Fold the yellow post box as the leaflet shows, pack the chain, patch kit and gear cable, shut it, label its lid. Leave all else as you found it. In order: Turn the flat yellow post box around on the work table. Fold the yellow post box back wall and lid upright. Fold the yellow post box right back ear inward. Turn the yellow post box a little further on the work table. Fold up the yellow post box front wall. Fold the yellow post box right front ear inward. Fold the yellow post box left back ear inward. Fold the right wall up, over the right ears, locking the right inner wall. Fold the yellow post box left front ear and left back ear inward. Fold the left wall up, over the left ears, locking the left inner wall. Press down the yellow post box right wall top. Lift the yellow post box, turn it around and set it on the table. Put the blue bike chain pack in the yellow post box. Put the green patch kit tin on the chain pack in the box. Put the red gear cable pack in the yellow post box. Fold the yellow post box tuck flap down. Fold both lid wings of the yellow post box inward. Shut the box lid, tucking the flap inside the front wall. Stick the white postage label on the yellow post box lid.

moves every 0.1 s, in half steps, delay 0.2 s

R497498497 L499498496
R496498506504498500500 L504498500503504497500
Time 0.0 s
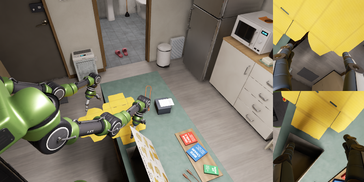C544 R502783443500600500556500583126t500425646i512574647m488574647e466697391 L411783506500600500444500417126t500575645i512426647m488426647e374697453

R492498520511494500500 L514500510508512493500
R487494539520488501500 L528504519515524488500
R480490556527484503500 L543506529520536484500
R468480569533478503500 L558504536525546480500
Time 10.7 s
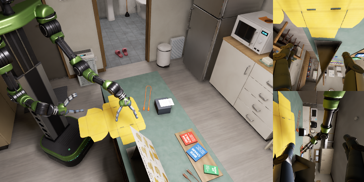C544 R395750474588494548487402512126t500425646i512574647m488574647e274752498 L481776460509574434598505519126t500575645i512426647m488426647e390725546

R499552503e502554499 L499552503e502550499
R499552503e502554499 L499552503e502550499
R499550503e502554499 L499550503e502550499
R498550501e502554499 L499550503e502550499
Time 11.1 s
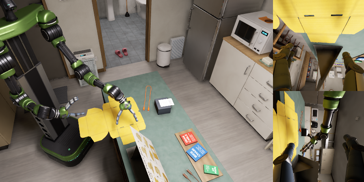C544 R396758475588494548487402512126t500425646i512574647m488574647e274761498 L482784460509574434598505519126t500575645i512426647m488426647e390734546

R498546501e504554499 L498546501e502550499
R498538501e505554496 L498536501e502552499
R499526503e503540497 L498524501e502538499
hold
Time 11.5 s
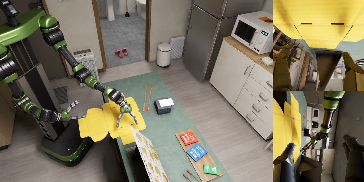C544 R395767474588494548487402512126t500425646i512574647m488574647e274770498 L482792460509574434598505519126t500575645i512426647m488426647e390744546

hold
L497500503
hold
hold
hold
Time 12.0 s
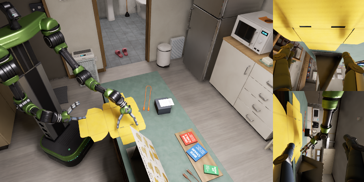C544 R395768475588494548487402512126t500425646i512574647m488574647e274773498 L481794460509574434598505519126t500575645i512426647m488426647e390746547

R498500501
Lt500505497i500495497m500495497
Lt500515492i500485492m500485492
Lt500523485i500477486m500477486
Lt500522484i500477485m500477485
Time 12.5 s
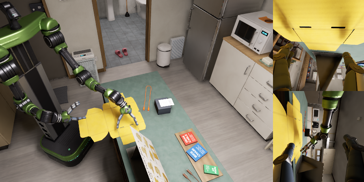C544 R395768475588494548487402512126t500425646i512574647m488574647e274773498 L481794460509574434598505519126t500581643i512421644m488421644e390746547

hold
Lt500507494
hold
hold
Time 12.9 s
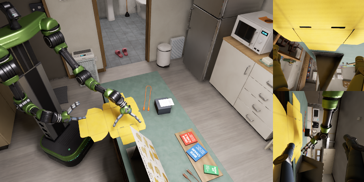C544 R395768475588494548487402512126t500425646i512574647m488574647e274773498 L481794460509574434598505519126t500602627i512399629m488399630e390746547

L497514510m500499499
L494532519500498500500
L493550528
L494552530499496498500
L496548523
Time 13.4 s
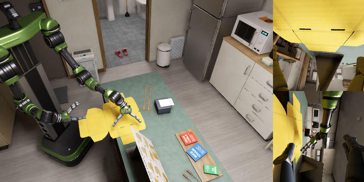C544 R395768475588494548487402512126t500425646i512574647m488574647e274773498 L481799463509575434598505519126t500603627i512398629m488398629e389748548

L495542515
L496536506
L497528503
L498518501
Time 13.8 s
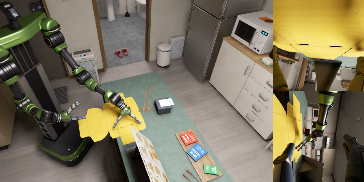C544 R395768475588494548487402512126t500425646i512574647m488574647e274773498 L481806466511574434598504521126t500603627i512398629m488397628e388750549

hold
hold
hold
hold
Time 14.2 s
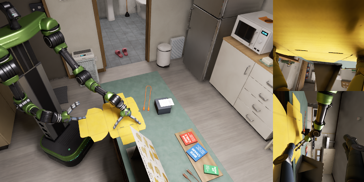C544 R395768475588494548487402512126t500425646i512574647m488574647e274773498 L481808466511574434598504521126t500603627i512397628m488397628e389749549

L497510503
L496514501
L497516503i500502501
L494516507501500502500
L490518525501496502500
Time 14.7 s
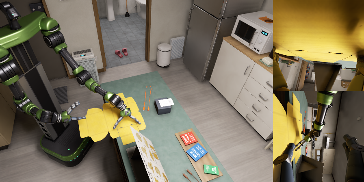C544 R395768475588494548486402512126t500425646i512574647m488574647e274773498 L481808466512574434598503521126t500603627i512396627m488397628e389749549

L485518546501492502500i500502501
L477520570501486502500
L470520588501482502500
L469520595501480502500t500499501
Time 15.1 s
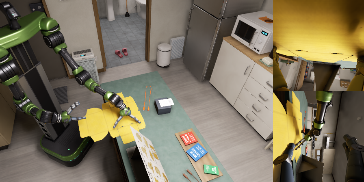C544 R395768474588494548487402512126t500425646i512574647m488574647e275773498 L479808470514574434597504525126t500604626i512398629m488397628e385753553

L469520595503478501500
L471520594503476501500
L471520594502472499500t500498502
L471522596500468500500t500497502
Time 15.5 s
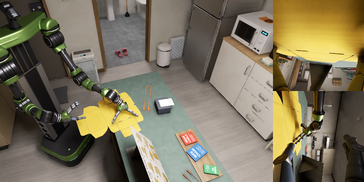C544 R395768475588494548486402512126t500425646i512574647m488574647e275773498 L475808485522574436593504537126t500604625i512399629m488397628e375763562

L469522597500464500500i500500499
L471520596503460501500t500497502i500499499
L471522594503458501500
L475522588501456504500
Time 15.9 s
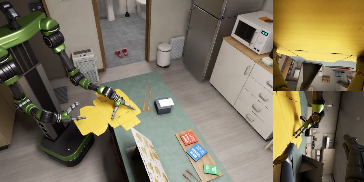C544 R395768474588494548486402512126t500425646i512574647m488574647e275773498 L472808500535573441584504555126t500602628i512398628m488397628e365769569

L477520583500454504500t500501500
L480520578500452504500t500501499i500502501
L482520573499450503500t500501499
L487520569499450503500i500502501
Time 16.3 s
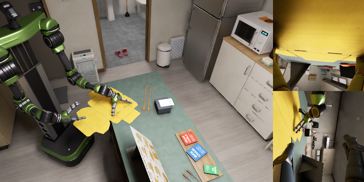C544 R395768474588494548486402512126t500425646i512574647m488574647e275773498 L469808513548574452567504574126t500602627i512397628m488397628e358771574

L488520566501450502500
L491520563501450502500
L492518558501450502500
L495518557499450503500
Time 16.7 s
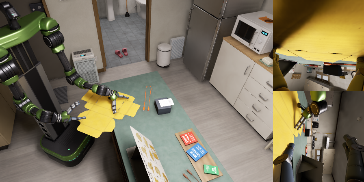C544 R395768475588494548486402512126t500425646i512574647m488574647e275773498 L467808524559573467544504589126t500603627i512397628m488397628e355772575

L497518556499450503500
L499518556499450503500t500501499
L499518554499450503500
L499518554499450503500
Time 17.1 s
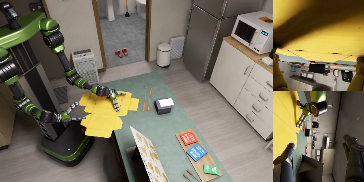C544 R395768474588494548486402512126t500425646i512574647m488574647e275773498 L467808533566574484519504598126t500603627i512397628m488397628e356772573

L496518553499450503500
L494518553498450501500
L492518554498450501500
L490518553498450501500
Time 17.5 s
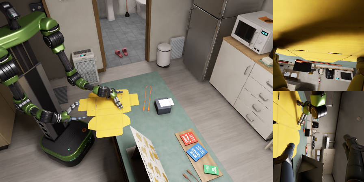C544 R395768474588494548486402512126t500425646i512574647m488574647e275773498 L467808541568574503492504600126t500603627i512398628m488397628e360770571

L487516552499450503500
L484516549498452501500
L485516546498458501500t500501499
L487516535497472499500i500501501
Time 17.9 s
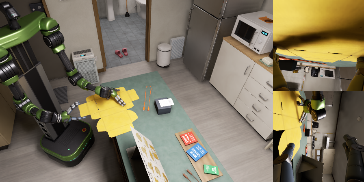C544 R395768474588494548486402512126t500425646i512574647m488574647e275773498 L465808550564574522462504593126t500603627i512398628m488397628e364769569

hold
hold
hold
L496496508497498499500i500503502
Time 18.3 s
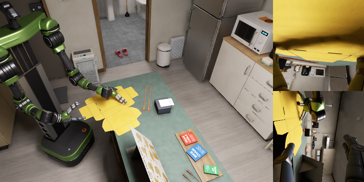C544 R395768474588494548487402512126t500425646i512574647m488574647e275773498 L464808552562574528455504589126t500603627i512396627m488397628e365768568

L496480508497504499500
L502476506498524501500i500503502
R501500502 L508480504499544503500i500501501
R516508496500502500500 L511490500499562503500t500501499i500498499
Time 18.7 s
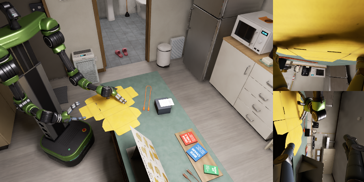C544 R396768475588494548487402512126t500425646i512574647m488574647e275773498 L464807553563574525459504591126t500603627i512400630m488397628e364769570

R536522489500504500500 L512496498501572502500
R566538478500508500500 L514500497501576502500i500499499
R586554473500510500500 L516502496501576504500
R586572473 L518502496501576504500
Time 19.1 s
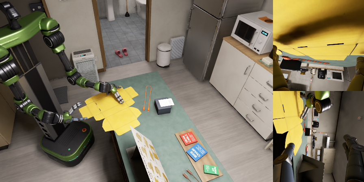C544 R403773472589494545487402512126t500425646i512574647m488574647e278774495 L467806552565576495503504600126t500603627i512398629m488397628e355772577

R573588477500508500500 L518500496501576504500
R547598489 L516500496501578502500
R531598503 L516498496499578503500
R538570522499504498500 L516500498499576503500
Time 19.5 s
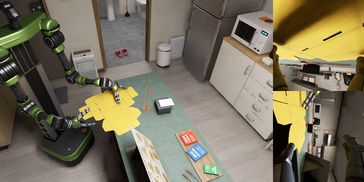C544 R415787469591493542487402513126t500425646i512574647m488574647e286775489 L470806550554578468547504588126t500603627i512398629m488397628e351774582

R559540538501504497500 L518502498501574504500
R576514549502504495500 L516508498501566502500
R579506552502502495500 L514516497501554502500
R574502550502502495500 L508526499500532500500
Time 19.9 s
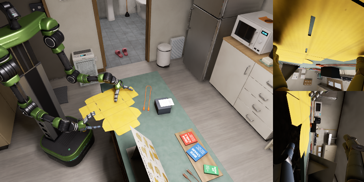C544 R426795475591491540485402512126t500425646i512574647m488574647e291775487 L472807549534579449579505561126t500603627i512398629m488397628e355773583

R560500542500502496500 L502528499500516500500
R538498529 L496526500
hold
L496524500
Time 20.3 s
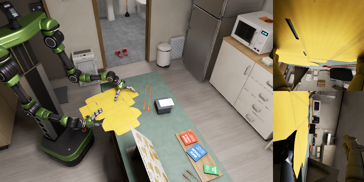C544 R435795481591488539482402512126t500425645i512574647m488574647e298775485 L474809549530578446585504553126t500603626i512398629m488397628e357772584

Lt500499501
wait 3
R503500501
R504500499
hold
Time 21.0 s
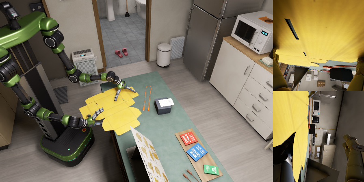C544 R435795481591488539483402512126t500425645i512574647m488574647e299775485 L474809549530579446585504553126t500604626i512397628m488397628e357772584

Lt500498502
R503500501
Lt500497502
hold
hold
